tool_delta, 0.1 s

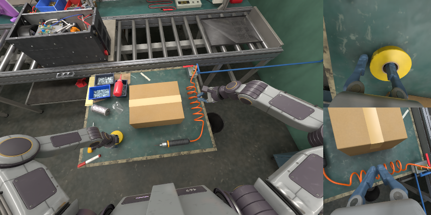R 211 534 268, -51 83 24, -10 -34 94, 0. L -294 725 44, 0 100 0, -12 0 99, 42. Base. Camera 1444, 0 93 36, 100 0 0

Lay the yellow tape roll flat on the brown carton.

R500500500 L500500500500500500460 B500500500
